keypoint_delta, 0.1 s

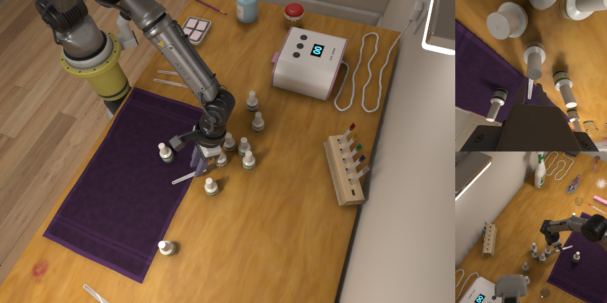R -136 741 319, -34 93 -15, 41 0 -91, 20. Camera 775, -7 89 44, 100 7 0

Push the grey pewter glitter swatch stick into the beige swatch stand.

R500508500
